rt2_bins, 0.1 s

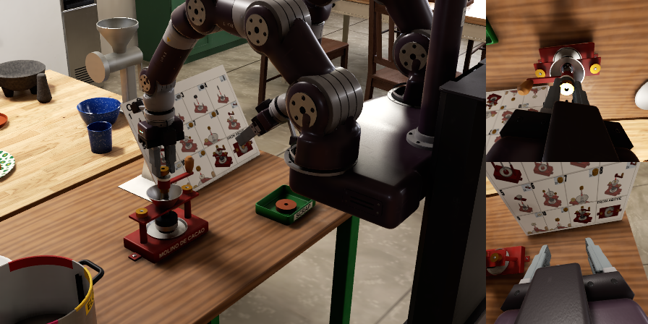R 508 -167 1047, 71 3 -70, 4 -100 0, 70. L 528 136 1060, 0 -1 -100, 30 95 -1, 26. Base. Camera -499 1088 1786, 57 -69 -45, -77 -64 0

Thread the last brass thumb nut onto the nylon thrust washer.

0 128 128 128 128 128 128 65 128 128 127 128 128 128 215 128 128 128
